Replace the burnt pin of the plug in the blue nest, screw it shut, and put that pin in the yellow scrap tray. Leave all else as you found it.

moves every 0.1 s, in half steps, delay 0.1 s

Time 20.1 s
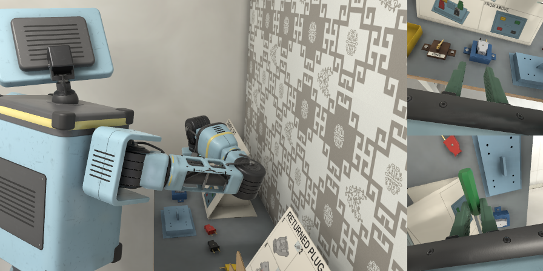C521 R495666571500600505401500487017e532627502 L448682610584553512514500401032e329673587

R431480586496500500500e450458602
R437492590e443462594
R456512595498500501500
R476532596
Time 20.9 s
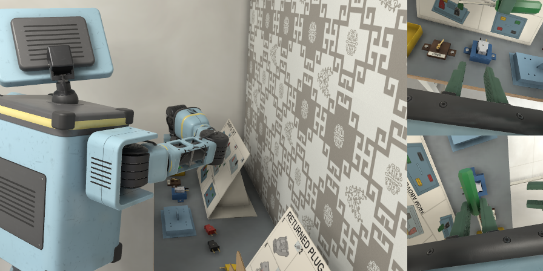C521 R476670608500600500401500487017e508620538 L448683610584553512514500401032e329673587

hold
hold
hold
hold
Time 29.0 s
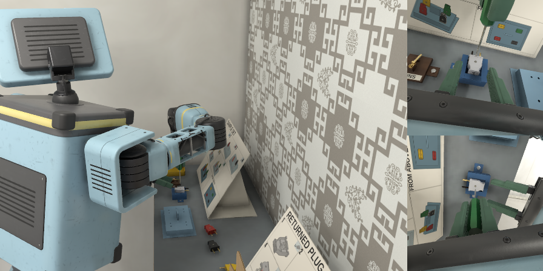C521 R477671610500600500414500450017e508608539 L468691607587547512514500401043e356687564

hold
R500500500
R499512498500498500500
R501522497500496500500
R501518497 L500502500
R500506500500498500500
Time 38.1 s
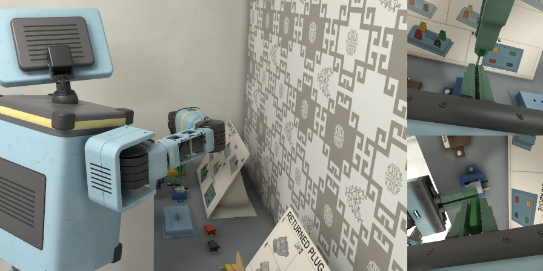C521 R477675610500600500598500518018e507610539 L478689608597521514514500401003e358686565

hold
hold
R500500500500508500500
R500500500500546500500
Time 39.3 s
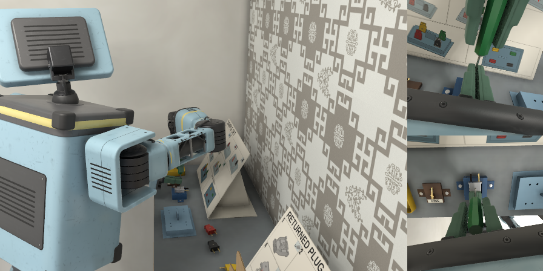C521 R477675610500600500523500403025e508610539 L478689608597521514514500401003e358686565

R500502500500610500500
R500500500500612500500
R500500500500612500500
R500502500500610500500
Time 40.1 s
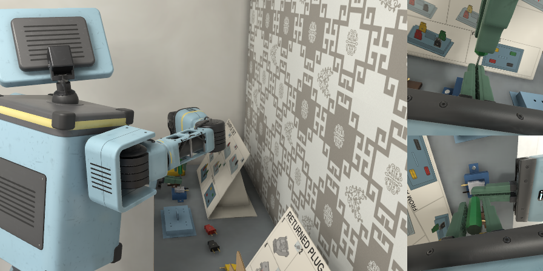C521 R477675610500600500400500500025e508610539 L478689608597521514514500401003e358686565

R500500500500610500500
R500500500500610500500
R499502498500612500500
R500500500499612498500
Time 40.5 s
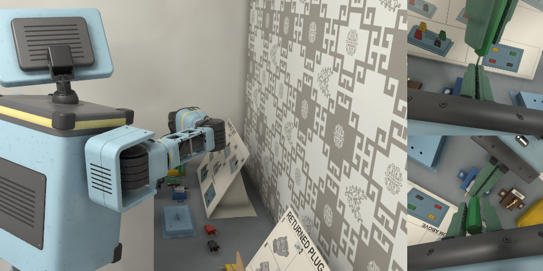C521 R477675610500600500433500574025e508610539 L478689608597521514514500401003e358687565

R500500500499610498500
R500500500500610500500
R500502500502612499500
R500500500500612500500
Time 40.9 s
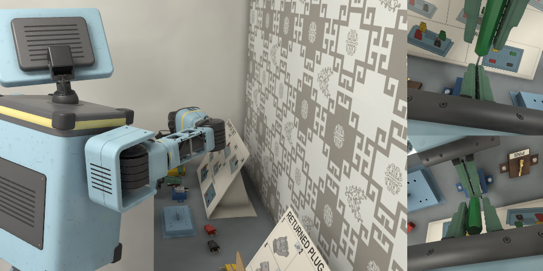C521 R477675610500600500501500600025e508610539 L478689608597521513514500401003e358687565

R500500500500604500500
R500500500499564498500
R500500500500522500474
R500500500
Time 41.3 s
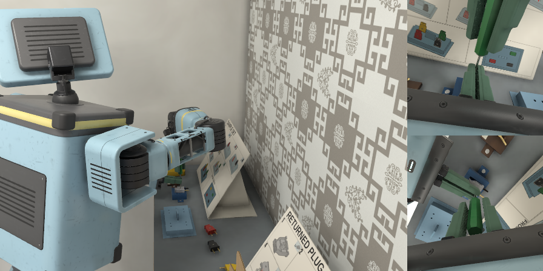C521 R477675610500600500557500582025e508610539 L478689608597521514514500401003e358687565

hold
hold
R500502500499492498500
R500504500500452500500
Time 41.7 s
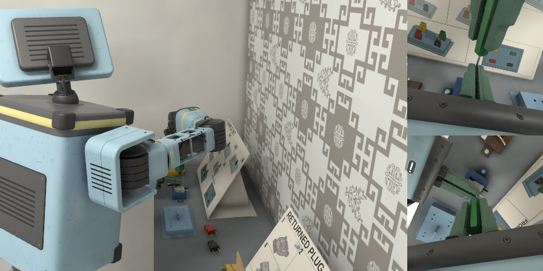C521 R477675610500600500556500583017e508610539 L478689608597521514514500401003e358687565

R500504500498410501500
R500504500498392501500e498496501
R500506500500388500500
R500506500500388500500
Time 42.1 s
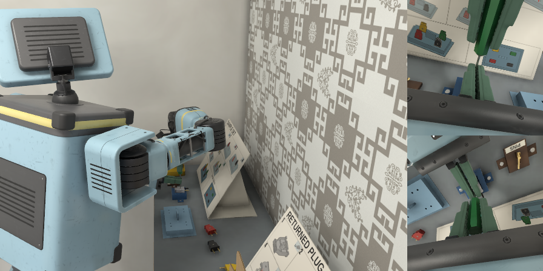C521 R477675610500600500495500600017e507609540 L478689608597521514514500401003e358687565

R502506499500388500500
R502506499500388500500
R503506501500388500500
R501506502500388500500
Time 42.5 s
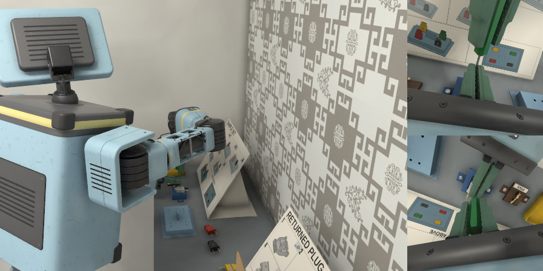C521 R477675610500600500422500563017e508610539 L478689608597521514514500401003e358687565

R501506502500388500500
R501506502502388499500
R501506502502388499500
R501506502501388502500
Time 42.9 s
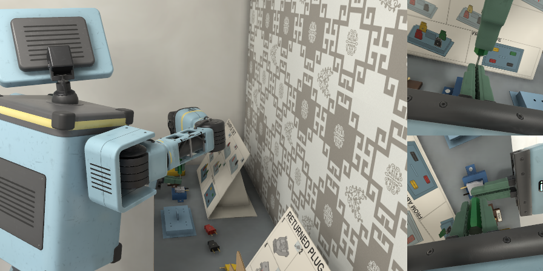C521 R477675609500600499404500473017e507610539 L478689608597521514514500401003e358687564

R501506504501388502500
R501506502503388501500
R501506502503388501500
R499506503501388502500
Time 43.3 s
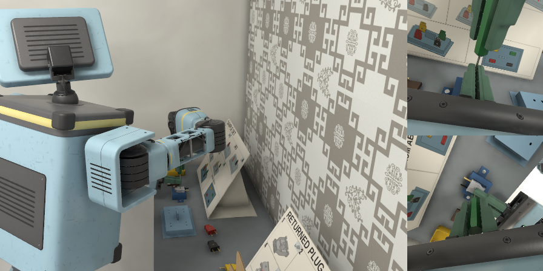C521 R477675609500600500447500415017e508610539 L478689608597521513514500401003e358687565

R500506504500388500500
R499506503500386500500
R499506503501386502500e502496499
R499506503501388502500
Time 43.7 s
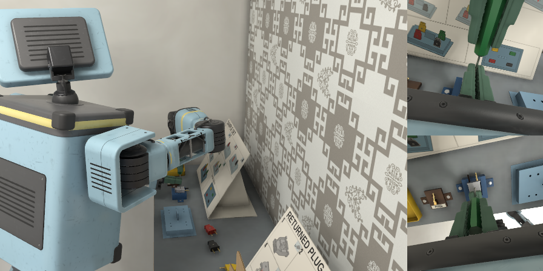C521 R477675609500600499539499408017e507610540 L478689608597521513514500401003e358687565

R499506503501388502500
R498506501501388502500
R498506501501388502500
R498506501501388502500
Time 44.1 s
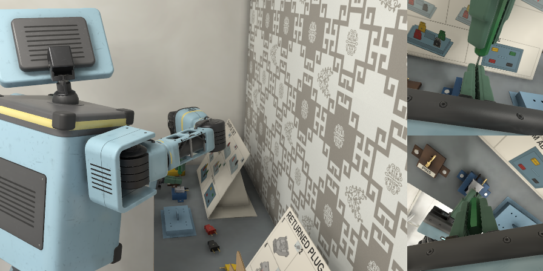C521 R477675610500600500595500468017e508610539 L479689608597521513514500401003e358687565

R498506501499396503500
R500506500498434501500
R500506500500476500500
hold
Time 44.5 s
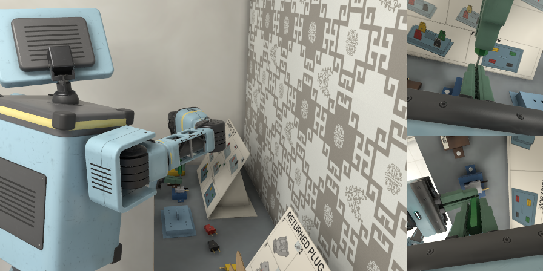C521 R477675610500600500599500517017e508610539 L479689608597521513514500401003e358687565

hold
R500502500
R500500500500500500510
R500500500500500500508
hold
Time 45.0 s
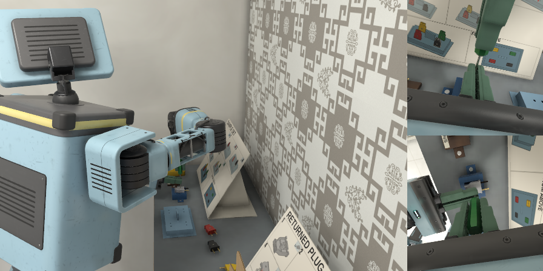C521 R477675610500600500598500517026e508610539 L478689608597521513514500401003e358687565

hold
R500500500500508500500
R500500500500546500500
R500500500500588500500
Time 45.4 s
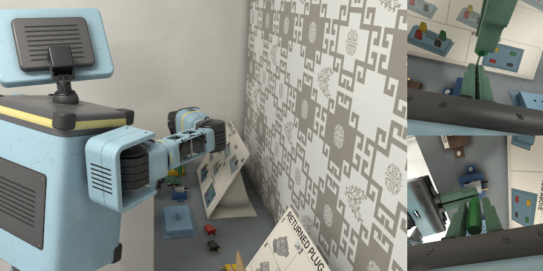C521 R477675610500600500599500515025e508610539 L478689608597521514514500401003e358687565

R498502501500608500500
R498502501500612500500
R500500500500610500500e498494501
R500500500500610500500
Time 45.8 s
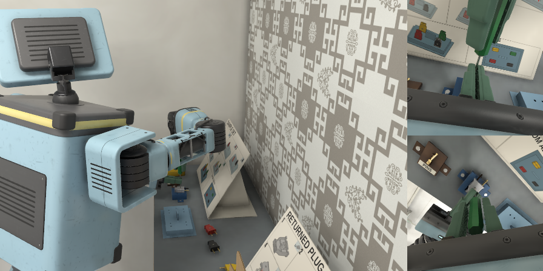C521 R477675610500600500583500444025e508611539 L478689608597521514514500401003e358687565

R500500500502612499500
R500502500500612500500
R500500500500610500500
R500500500500610500500
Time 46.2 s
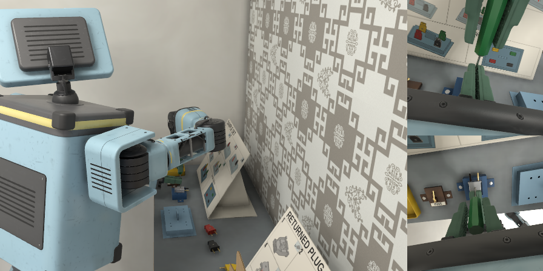C521 R477674610500600500502500400025e508610539 L478689608597521514514500401003e358687565

R500502500500612500500
R500500500499612498500
R500500500501610497500
R500500500502610499500
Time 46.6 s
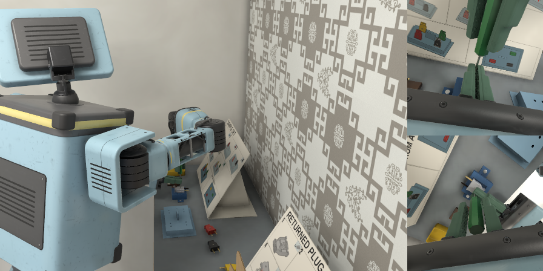C521 R477675610500600500434499425025e507610539 L478689608597521514514500401003e358687565

R500500500500612500500
R500500500500612500500e498494501
R500500500500610500500
R500500500500610500500
